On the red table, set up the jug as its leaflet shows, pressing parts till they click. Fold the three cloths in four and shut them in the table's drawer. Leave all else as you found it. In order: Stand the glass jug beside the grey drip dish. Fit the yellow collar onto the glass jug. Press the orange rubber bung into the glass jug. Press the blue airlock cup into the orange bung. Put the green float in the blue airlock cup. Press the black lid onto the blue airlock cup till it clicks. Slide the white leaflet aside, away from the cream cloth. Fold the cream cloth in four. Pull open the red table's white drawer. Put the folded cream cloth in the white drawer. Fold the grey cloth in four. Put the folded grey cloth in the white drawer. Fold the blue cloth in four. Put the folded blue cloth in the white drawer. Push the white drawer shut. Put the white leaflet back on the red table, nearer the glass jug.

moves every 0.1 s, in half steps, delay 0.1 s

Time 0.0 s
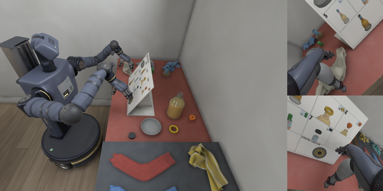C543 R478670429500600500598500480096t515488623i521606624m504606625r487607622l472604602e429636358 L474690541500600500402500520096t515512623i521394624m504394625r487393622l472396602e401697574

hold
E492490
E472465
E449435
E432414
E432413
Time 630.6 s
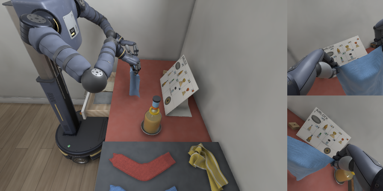C543 R497633446518598501598482503000t516545625i522555627m504550626r487547622l472549609e460590364 L495633495545581464412547496000t514460625i521449626m504452625r487453622l472451610e421608586

R499492485 L500492506501500498500
R500490483499500497500 L499492508
R502490484 L497490508501500498500
R500490487 L499490504
R500490489 L499492502
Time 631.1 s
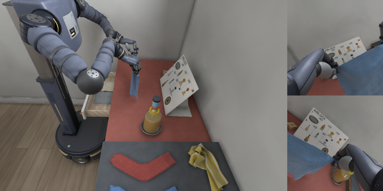C543 R497630442519598501598481504000t516545625i522555627m504550626r487547622l472549609e458589360 L495630496547581464413549497000t514460625i521449626m504452625r487453622l472451610e420606588

R501492492501498498500 L500492500501500498500
R499492496 L499492497
R499494496 L499492496
R501494496
L501498498
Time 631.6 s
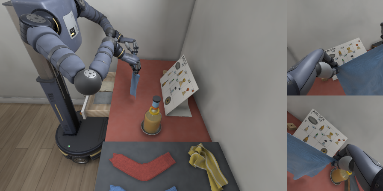C543 R497628440520598501598480504000t516545625i522555627m504550626r487547622l472549609e456588357 L495628496547581464413550497000t514460625i521449626m504452625r487453622l472451610e420606588

hold
hold
hold
hold
hold
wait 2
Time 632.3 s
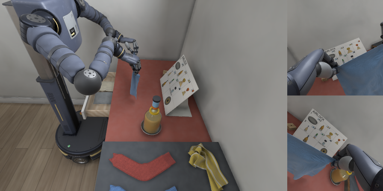C543 R497628440520598501598480504000t516545625i522555627m504550626r487547622l472549609e456587357 L495628496547581464413550497000t514460625i521449626m504452625r487453622l472451610e420606588

hold
R497508501 L497506501
R496516501 L496514501501498503500
R496520501 L496520501501498504500e501502498
R498520499499500502500 L498522499499500504500
R498522499 L500522500499500504500
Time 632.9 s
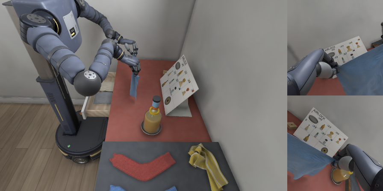C543 R497631440520598501598480504000t516545625i522555627m504550626r487547622l472549609e456589357 L494631496546581465412548496000t514460625i521449626m504452625r487453622l472451610e420607587

R502522501499500502500 L502522501501500504500
R508522501e501502503 L508522501501500504500
R513522500499500502500 L515522501500500506500
R519520500501500503500 L521518501500500506500
R523520502501500504500 L525518502500500506500
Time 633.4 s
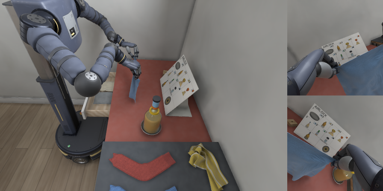C543 R498637440518598500598482505000t516545625i522555627m504550626r487547622l472549609e456591358 L496638496542584465410544496000t514460625i521449626m504452625r487453622l472451610e420608587

R528518504 L527518501500500506500
R530516504499500502500 L531516503500500506500
R532516505 L532514505500500506500
R533516503501500503500 L532516505500500506500
R533516503501502504500 L533516503500500506500
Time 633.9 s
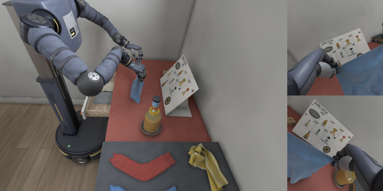C543 R506642441515599500599485505000t516545625i522555627m504550626r487547622l472549609e457592360 L504642497537586465408538496000t514460625i521449626m504452626r487453622l472451610e424609585

R532516505 L533516503500500506500e524494494
R532518505499500502500e510498512 L532516505499500508500
R531518503 L532518505499500508500
R531518503501500503500 L533518503500500506500
R530520504 L531518503500500506500
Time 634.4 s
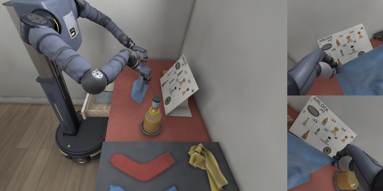C543 R515647443512599500599488504000t516545625i522556627m504550626r487547622l472549609e459592364 L513647498531588464405532496000t514460625i521449626m504452626r487453622l472451610e430608582

R530520504499500502500 L530520504499500508500
R530520504499500504500 L531520503499500508500
R531522503 L531522503500500506500
R531522503501500503500 L530522504500500506500
R529522502501500503500 L530524504499498508500
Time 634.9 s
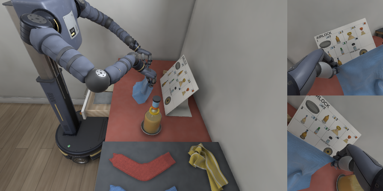C543 R523653444509600500599491504000t516545625i522556627m504550626r487547622l472549609e461594369 L521653499525590463403525496000t514460625i521449626m504452626r487453622l472451610e435608579

R529522502501500503500 L531522503500498506500
R527524503499500502500 L527524501502500507500
R527524503499500502500e510502520 L527524503502500507500
R525526502499500502500e510502520 L527524503500500506500
R525524501499502502500 L525524502499500508500
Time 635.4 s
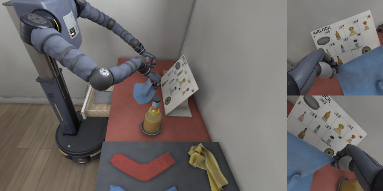C543 R531660444506600500600494504000t516545625i522556627m504550626r487547622l472549609e463596374 L529660499518591464402518496000t514460625i521449626m504452626r487453622l472451610e440608575

R523524502501500503500 L525522502500500506500
R523524502501500503500 L523524502500500506500
R518524502 L520524503500500506500
R518524502499500502500 L518522502500500506500
R516522502499500502500 L518522504500500506500
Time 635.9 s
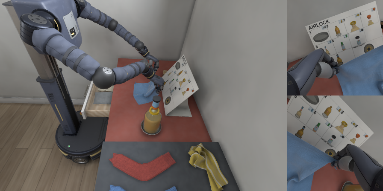C543 R537667445504600500600496504000t516545625i522556627m504550626r487547622l472549609e465598379 L535667500512592463401512496000t514460625i521449626m504452626r487453622l472451610e445608570

R516522502499500502500 L518522502
R515522501499500502500 L515522501501498504500e516496485
R515520501499500502500 L513520500500498506500
R513518500501500503500 L515516501
R512516502 L512518502501500504500
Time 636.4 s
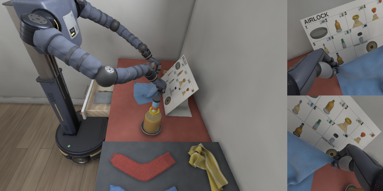C543 R541673445502600499600498504000t516545625i522556627m504550626r487547622l472549609e466600385 L539672500508593463400507495000t514460625i521449626m504452626r487453622l472451610e450608566

R511516500 L512516502
R508514501 L510512501499500502500
R504508499 L504508501499500502500
hold
hold
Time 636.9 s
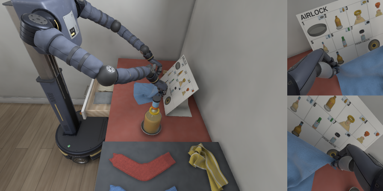C543 R544676445501600500600499504000t516545625i522556627m504550626r487547622l472549609e466602388 L541676501506593463400504495000t514460625i521449626m504452626r487453622l472451610e452608563

R500500500499502502500
R500500500
R500498500500500500500
hold
R500498500 L500498500
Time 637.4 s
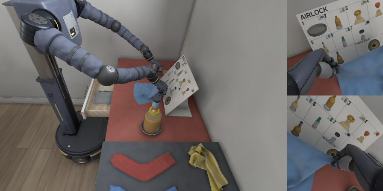C543 R544676445500600500600500504000t516545625i522556627m504550626r487547622l472549609e466602388 L541676501506593463400504495000t514460625i521449626m504452626r487453622l472451610e452608563

R500492500498500499500 L500490500501500498500
R499482502494500498500 L500482500
R497474501492500499500 L498476499501500496500
R498472499492500499500e510480497 L498472499
R498468499492500497500e511478498 L496470499501500496500
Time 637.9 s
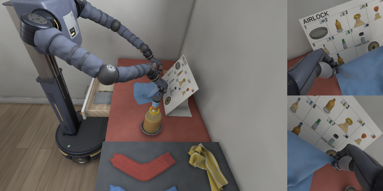C543 R543672445501600496600499504000t516545625i522556627m504550626r487547622l472549609e467600388 L541672501508593463400506495000t514460625i521449626m504452626r487453622l472451610e452607564

R497466501492500499500 L499466497502500494500
R497464501492500499500 L497464497502500494500
R497462501490500499500 L496462499502500494500
R497460501490502499500 L496460499502500494500
R497458503490500499500 L496458499502500494500
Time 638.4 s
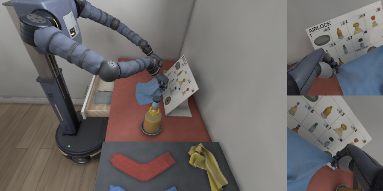C543 R543662445503599487600497504000t516545625i522556627m504550626r487547622l472549609e469595387 L541662500512593465401511495000t514460625i521449626m504452626r487453622l472451610e450605567

R497458501488500498500 L496458499500500494500
R497456501489500496500 L496458499501500492500e499484515
R495456502488500498500 L494458498503500492500e499484515
R495456502488500498500 L494456500502500494500
R493458502488500498500e509472505 L492456497502500494500
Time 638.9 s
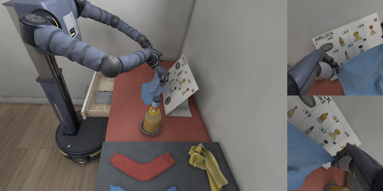C543 R542650445505597477600495504000t516545625i522556627m504550626r487547622l472549609e471589388 L540651500518593467402518496000t514460625i521449626m504452626r487453622l472451610e450602571

R493458502490502499500e509470505 L494456498502500494500
R493458502490502499500 L494458500503500492500
R493458502488500498500 L492460499502500494500
R495460502488500498500 L492460497502500494500
R495462502490500499500 L494460498502500494500
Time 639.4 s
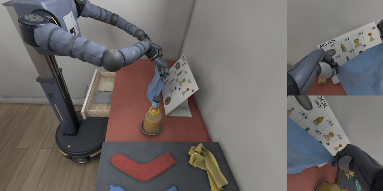C543 R540639445508594467600493504000t516546625i522556627m504550626r487547622l472549609e473582389 L538639500524592469403524496000t514460625i521449626m504452626r487453622l472451610e449599574

R495464502492500497500 L494464500502500494500
R494466500492500497500 L494466500502500494500
R494468500490500499500 L494470500502500494500
R496472501492500499500 L494472498
R495476502494500500500 L494474498499500496500
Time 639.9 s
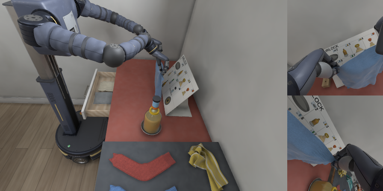C543 R539630445509591459600492504000t516546625i522556627m504550626r487547622l472549609e475578391 L537630500529591470404529496000t514460625i521449626m504452626r487453622l472451610e448597576

R496478501494500498500 L496478501
L497488501501500498500
hold
R500500500
hold
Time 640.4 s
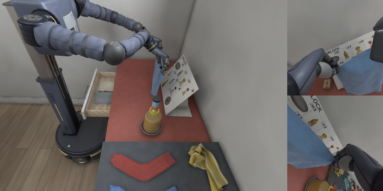C543 R538626445510589457599491505000t516546625i522556627m504550626r487547622l472549609e475576392 L536626500531590471405531496000t514460625i521449626m504452626r487453622l472451610e448596577

hold
hold
hold
hold
hold
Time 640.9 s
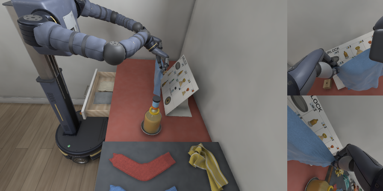C543 R538626445510590457599491505000t516546625i522556627m504550626r487547622l472549609e475576392 L536626500531591470405531496000t514460625i521449626m504452626r487453622l472451610e448596577

hold
hold
hold
hold
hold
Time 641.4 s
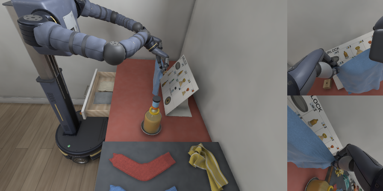C543 R538626445510590457599491505000t516546625i522556627m504550626r487547622l472549609e475576392 L536626500531591470405531496000t514460625i521449626m504452626r487453622l472451610e448596577

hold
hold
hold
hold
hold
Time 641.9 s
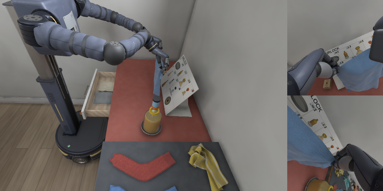C543 R538626445510590457599491505000t516546625i522556627m504550626r487547622l472549609e475576392 L536626500531591470405531496000t514460625i521449626m504452626r487453622l472451610e448596577

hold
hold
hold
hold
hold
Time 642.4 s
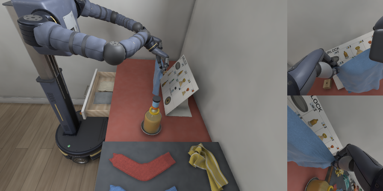C543 R538626445510590457599491505000t516546625i522556627m504550626r487547622l472549609e475576392 L536626500531591470405531496000t514460625i521449626m504452626r487453622l472451610e448596577

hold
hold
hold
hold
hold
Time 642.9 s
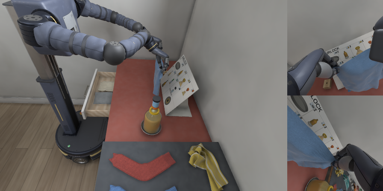C543 R538626445510590457599491505000t516546625i522556627m504550626r487547622l472549609e475576392 L536626500531591470405531496000t514460625i521449626m504452626r487453622l472451610e448596577

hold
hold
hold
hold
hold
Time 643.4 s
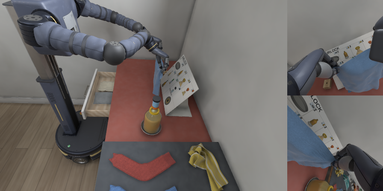C543 R538626445510590457599491505000t516546625i522556627m504550626r487547622l472549609e475576392 L536626500531591470405531496000t514460625i521449626m504452626r487453622l472451610e448596577

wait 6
R498508499 L498508499
R498516499e500500500 L498516499
R496520499 L496520499501500498500e496504501
R496520501 L496520501
R494524500501500498500 L494522500499500497500
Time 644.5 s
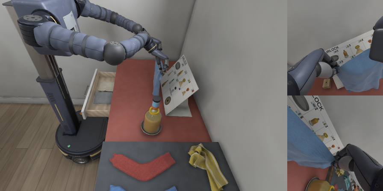C543 R538629445510589456599491505000t516546625i522556627m504550626r487547622l472549609e475576392 L536629500531590471405531496000t514460625i521449626m504452626r487453622l472451610e447597577

R492524499 L492524499499500497500
R490522499 L489522500
R485522499 L485522501501500498500
R482522498 L481522500499500497500
R477520498499502497500 L477520498499500496500
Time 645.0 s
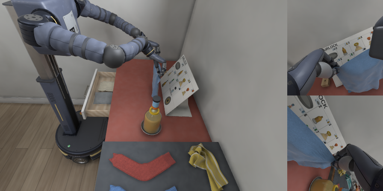C543 R536635445511590457599490505000t516546625i522556627m504550626r487547622l472549609e474579391 L533635500533590470406533496000t514460625i521449626m504452626r487453622l472451610e444600577

R475518499 L473518499
R471518498 L470518500501500498500
R469518497 L468518499499500497500
R467518497501500498500 L467518499
R467518499 L467520499501502498500
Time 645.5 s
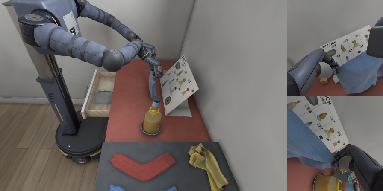C543 R529640445512589456599489504000t516546625i522556627m504550626r487547622l472549609e473583389 L526641500535589470407536496000t514460625i521449626m504452626r487453622l472451610e439604579

R467518499 L467520499501502496500e480508510
R467518499 L467520499499500496500e480508510
R465520498501500498500e496508492 L467520499
R467522499 L467520499499500497500
R467520497 L467520499
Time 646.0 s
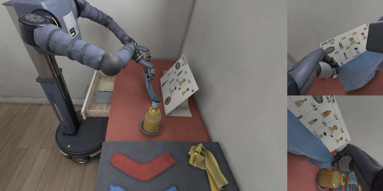C543 R519646444513589457599487504000t516546625i522556627m504550626r487547622l472549609e472586387 L517646499538588470408538496000t514460625i521449626m504452626r487453622l472451610e433607581

R467520499498500499500 L466522501499500496500
R467522499499500497500 L466522501
R467522499 L465522498501500498500
R467522499 L465522498501500496500
R465522496 L465522498499502496500
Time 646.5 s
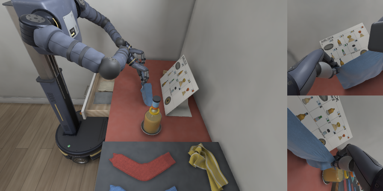C543 R510651444515589457599485504000t516546625i522556627m504550626r487547622l472549609e470591386 L508652499540586469409541496000t514460625i521449626m504452626r487453622l472451610e426610583

R465522498501500498500e496512501 L467522499
R467522499 L467522499499500497500
R467522499 L464524500499500496500
R467522499498500499500 L464524500
R467522499499500497500 L467522499499500497500e480506501
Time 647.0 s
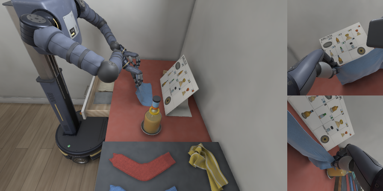C543 R501658443516589457599485504000t516546625i522556627m504550626r487547622l472549609e468595385 L499658499543585469410544497000t514460625i521449626m504452626r487453622l472451610e418613584

R467524499 L468522499499500497500e482504502
R469522497501500498500 L468524499501500496500
R469522497 L468524499
R469522497 L469522497499500497500
R470522500501500498500 L471522498499500497500
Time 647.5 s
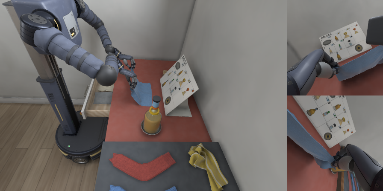C543 R493664443517588457598483504000t516545625i522556627m504550626r487547622l472549609e466600386 L490664499545584469412547497000t514460625i521449626m504452626r487453622l472451610e413616584

R470522500 L471522498499500496500
R473520499e495512507 L473520499
R473520499 L473520499
R475520499499502497500 L473520499501500498500
R475520499 L475520499499500496500
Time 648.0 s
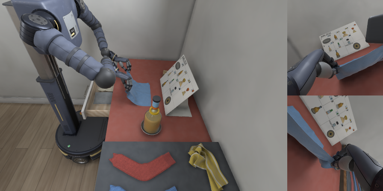C543 R485669443518588457598482504000t516545625i522556627m504550626r487547622l472549609e464605387 L482669498547582468413549496000t514460625i521449626m504452626r487453622l472451610e407618583

R475518498 L475520498
R477516498 L475518498499502497500
R479516499501500498500 L479516499
R479516499 L479516499501500498500e494502498
R481516500 L481514500
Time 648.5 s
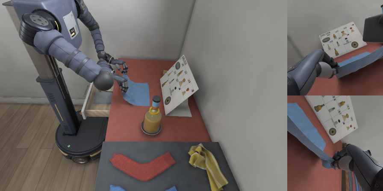C543 R478674442519588457598480503000t516545625i522556627m504550626r487547622l472549609e462610388 L476674498550581468414551497000t514460625i521449626m504452626r487453622l472451610e402620582

R483514500 L483514500
R484512498 L483514500501500498500
R485510499 L485512499
R490506499 L492506499
hold
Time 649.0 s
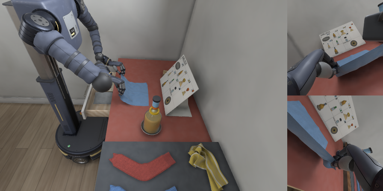C543 R474678442520588457598480503000t516545625i522556627m504550626r487547622l472549609e460613389 L471678498551580468415553497000t514460625i521449626m504452626r487453622l472451610e400621582

R500500500
hold
hold
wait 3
R506498500 L506498500499500502500
R515494501501500504500e509486499 L513494500498500506500
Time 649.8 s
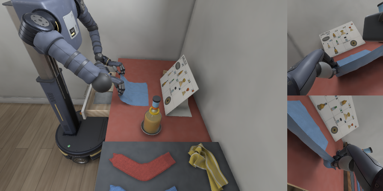C543 R473678442520588457598480503000t516545625i522556627m504550626r487547622l472549609e459613389 L471678498551580468415553497000t514460625i521449626m504452626r487453622l472451610e400621582

R519492500500500506500 L519492500499500508500
R519494500501500509500 L521492501501500509500
R521494501501500509500 L521494501501500509500
R522492499501500509500 L523492502499500510500
R523492500499500508500 L525492502499500510500
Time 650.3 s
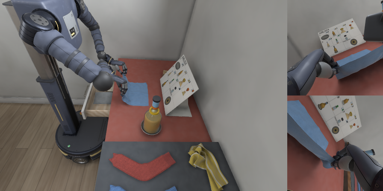C543 R478677443514589457599486504000t516546625i522556627m504550626r487547622l472549609e461610388 L476677498545583468412547497000t514460625i521449626m504452626r487453622l472451610e403619582

R525494501499500510500 L527490501500500511500
R527494501500500511500 L527492501500500513500
R529494502500500511500 L529492502500500513500
R530494500500500511500e511480498 L530494500500500513500
R532494501502500513500 L530494500499500515500
